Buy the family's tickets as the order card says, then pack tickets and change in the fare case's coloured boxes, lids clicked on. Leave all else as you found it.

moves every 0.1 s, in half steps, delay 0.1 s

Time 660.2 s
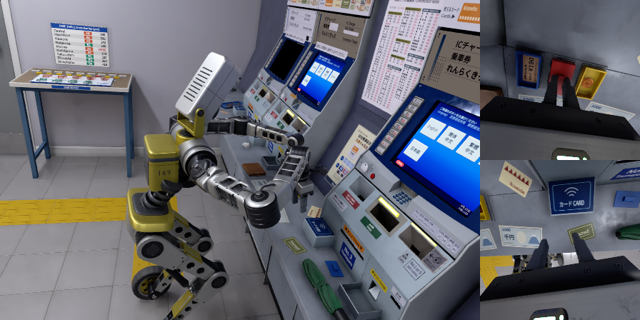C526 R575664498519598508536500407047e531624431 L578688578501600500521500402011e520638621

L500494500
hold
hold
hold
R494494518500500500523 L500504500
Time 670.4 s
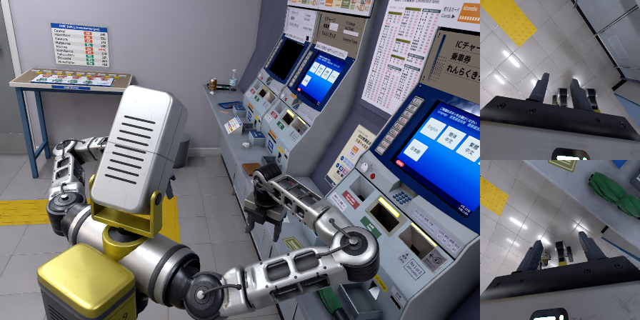C526 R539654442511598518585500447070e570604370 L459659492521595523574500433042e381630496

L502500500 B549497425
B551496424
B551496424
B549496426
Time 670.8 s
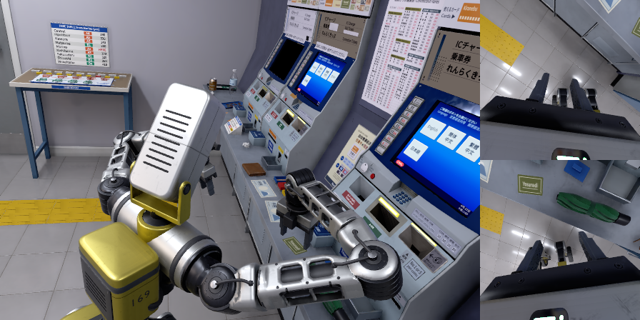C526 R562654437514598515571500430070e577604361 L496659504525595518558500418042e421630525

B546497430
B542498437
B536498445
L498498500 B530498454
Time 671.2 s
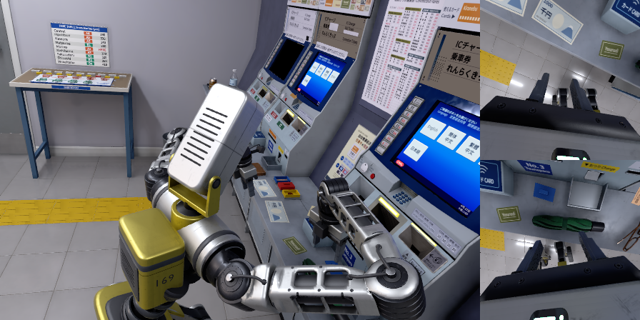C526 R583654428517598512555500416070e581604350 L532659508528595512539500408042e463630544

B523499465
B515500477
R498500502 B506500490
L496500501
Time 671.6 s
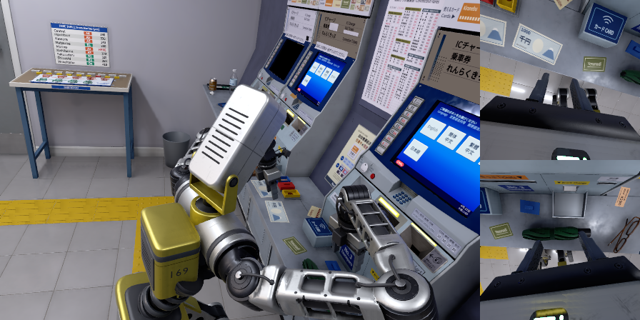C526 R593654422518598510546500411070e582604344 L550659507529595509529500404042e487630550

hold
hold
hold
R507502484 L515504485500502500500
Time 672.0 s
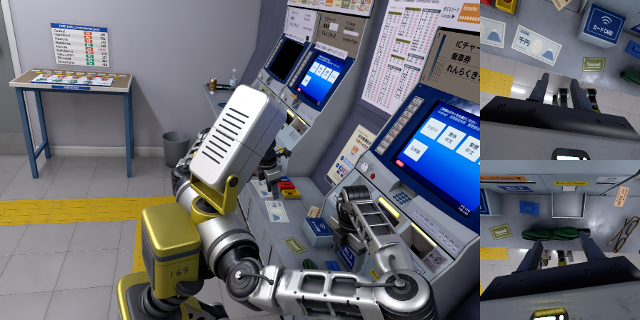C526 R593654422518598509545500411070e582604344 L551659507530595509528500404042e487630551

R515506464500502500500 L532510469500504502500
R528512437500506500500 L554518448499506504500
R534514417500506500500 L569522432499506504500
R537516406500506500500 L576524425499506504500
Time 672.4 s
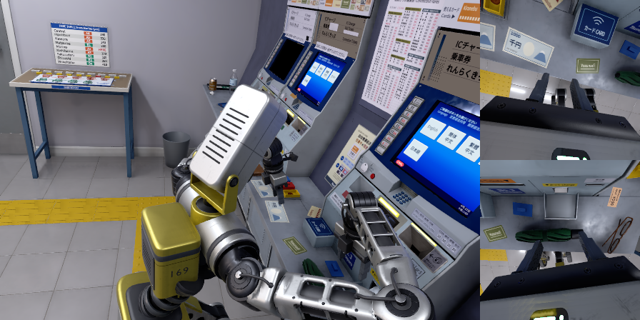C526 R596655414519598509543500410070e580609338 L558661500529596508526500403042e497630548

R539516406500508500500 L578524424499508504500
R537516406498508500500 L578524426498508502500
R539518406498506500500 L578524424498508502500e583498438
R544518409500506498500 L578524424499508504500
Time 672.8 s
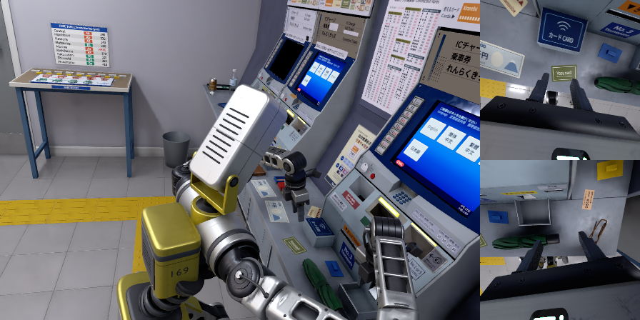C526 R604659394519598508538501408070e572622323 L575667484526597505521500402042e518631537

R549520414500508498500 L578522424501508504500
R558522428 L578524426498508502500
R569526449498504500500 L578528426498508502500
R573528470 L572540434498508502500
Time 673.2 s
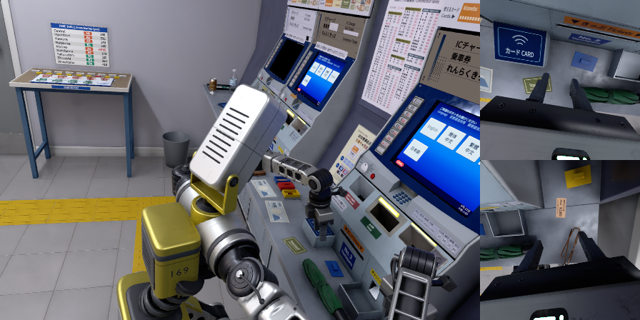C526 R615663376519598508534501406070e564632316 L591672467522597504515500401042e535631521

R577530488500502500500 L561552442498508502500
R578530502500502498500e532472528 L538554465
R578530512e536466533 L516548486
R577526514 L504528499
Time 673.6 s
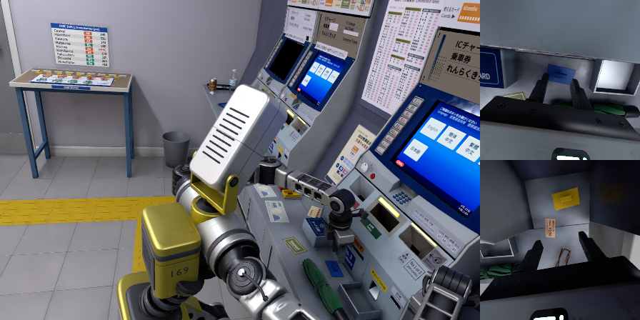C526 R632670371519598507533500406070e569628319 L604682455520598502510500400042e543636506

R573532515 L500508502
R562542513
R550548512
R531546510 L500500500
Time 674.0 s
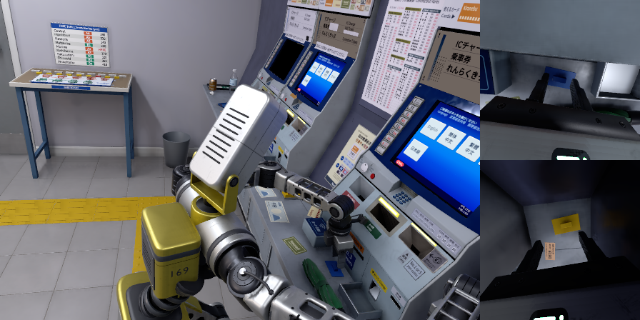C526 R647677374519598506533500406070e578624328 L604686455521598502510500400042e543638506

R516538507
R507522503
hold
hold
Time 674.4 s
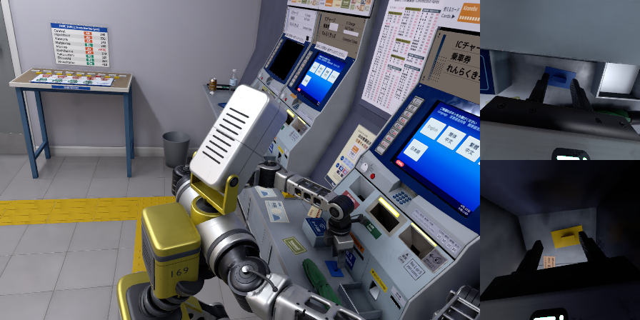C526 R652685375519598507533500406070e581625332 L604686455521598502510500400042e543638506

hold
hold
R500512500 L502514500
R502524500 L504526499
R502530498 L504530499e503508495
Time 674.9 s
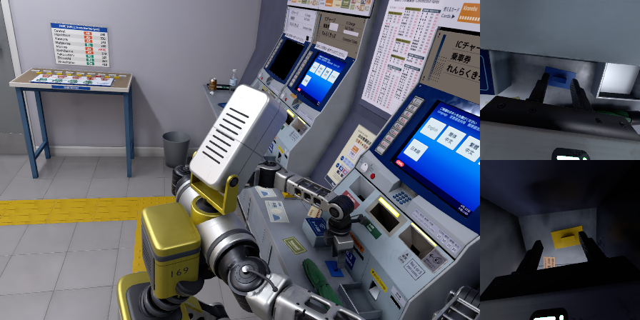C526 R652686375520598507533500406070e581625331 L604687455521598502510500401042e543639506

R500526500e503500504 L502526500
R500516500e500500500 L502516500
R500504502e500498500
hold
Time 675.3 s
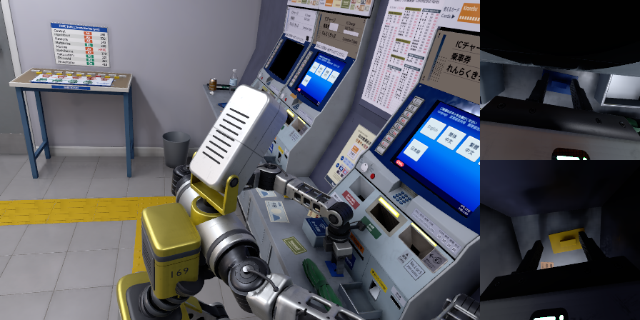C526 R652691375520598506533500405070e582626332 L605692455521598502510500400042e543640505

R500500500500500500495 L500500500500500500495
hold
R500500500500500500495 L500500500500500500495
hold
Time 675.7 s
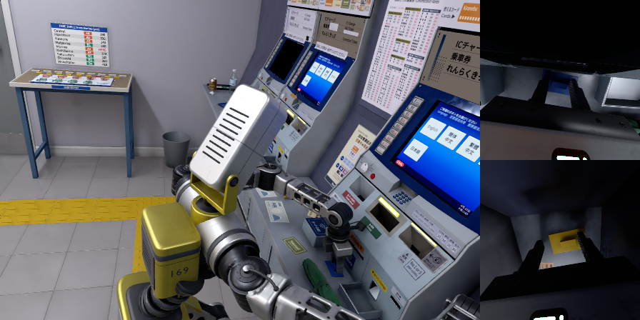C526 R652692375520598507533500405065e582626332 L605692455521598502510500401037e543640505

R500500500500500500495 L500500500500500500495
hold
R500500500500500500495 L500500500500500500495
hold
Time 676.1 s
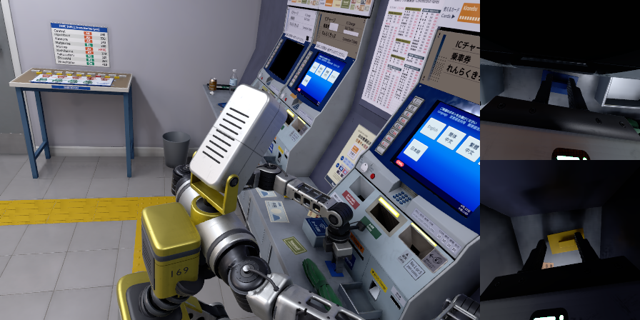C526 R652692375520598507533500405056e582626332 L605692455521598502510500400029e543640505

R500500500500500500495 L500500500500500500495
hold
R500500500500500500495
hold
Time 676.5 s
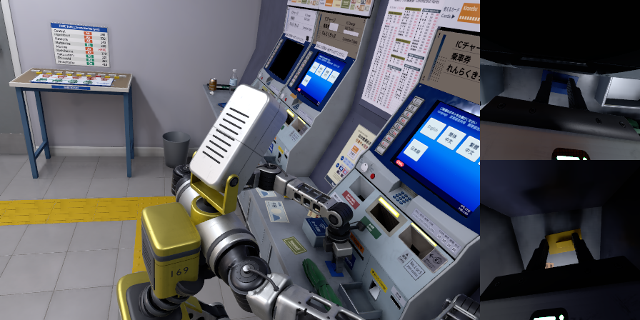C526 R652692375520598507533500405046e582626332 L605692455521598502510500400029e543640505

R500500500500500500495
hold
R500500500500500500495
hold
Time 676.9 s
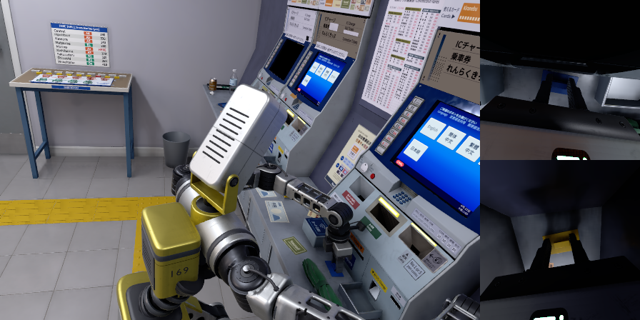C526 R652692375520598507533500405036e582626332 L605692455521598502510500400029e543640505

R500500500500500500495
hold
R500500500500500500495
hold
R500500500500500500495
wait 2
R498478500 L496480499
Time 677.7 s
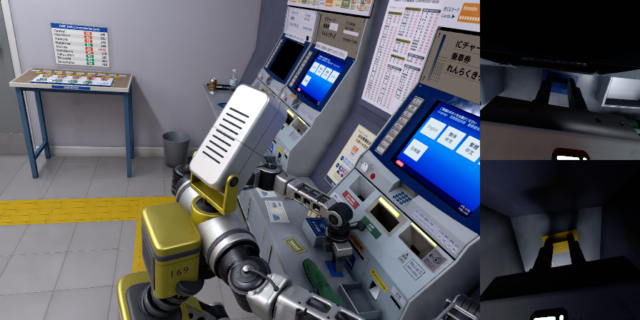C526 R652692375520598507533500405029e582626332 L605692455521598502510500400029e543640505

R494456499 L491456498
R479430498 L486428501
R460418494 L478410505500496500500
R432426490 L465418520500484500500
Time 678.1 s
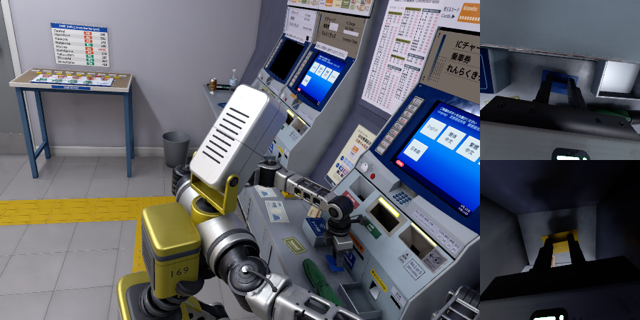C526 R650683375520598507533500405029e580625330 L603683455521598502510500401029e543636506

R411444484 L454440536500472500500
R403454484 L449466550500464502500
R401456488500502502500 L450482552500462502500
R403458504500504502500 L450490552500464502500e471490545
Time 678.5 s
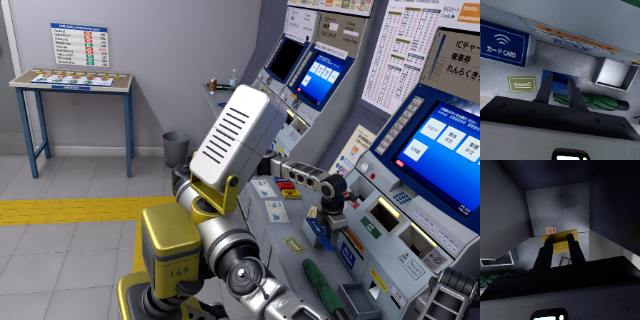C526 R632669372521598507533500405029e569628320 L594670462520598506528500404029e539630514

R405462524500508502500 L450492552500464500500
R419468554500514502500 L450492553500462500500e464486544
R437476579498518502500 L450492553500462502500e460476543
R448482595498520502500e544436544 L450492553500462502500e458474542
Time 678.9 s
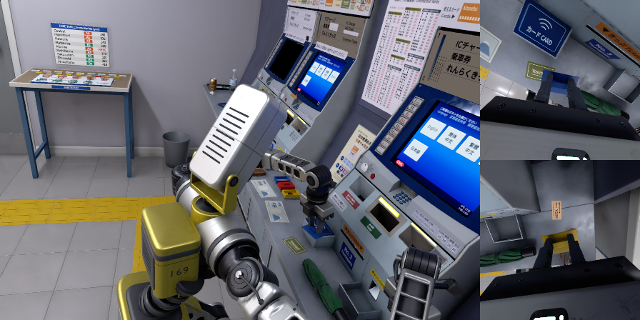C526 R615662375521598506528500404029e565630316 L585668471519598510550499414029e532628524

R454484600500520502500e546426556 L450490552500464500500e453472539
R458484601502522502500e545426566 L448490552500464500500e451470537
R460486600502522500500e543428577 L450492552500462502500e450478535
R460486600502520500500e539430588 L450492552500462502500
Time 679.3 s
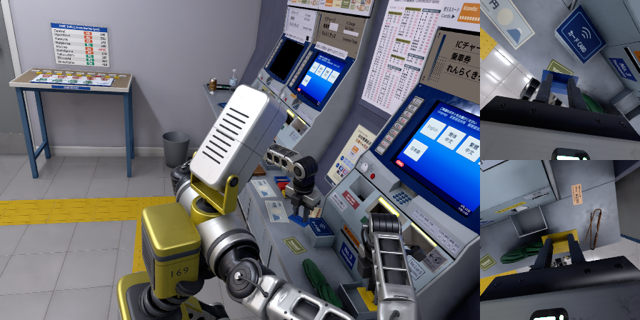C526 R603657398521598502511499401029e575615328 L572665484514598516575500434029e521622533

R459486598502520502500e534436591 L450492552500464500500e447486532
R468490578502516502500e522452577 L450490552500464500500e441478531
R478494552500512500500 L450490552500462500500e442484527
R491496526 L449490550500462500500e444498526
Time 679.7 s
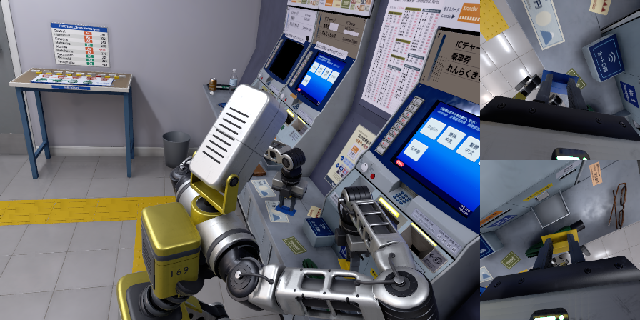C526 R595654418521598499497499400029e582602346 L561664496509598519590500457029e510618540

R498498509 L451492547500466502500e448502523
L461492539500474502500e457500517
L473494526500482500500
L486498513500490500500
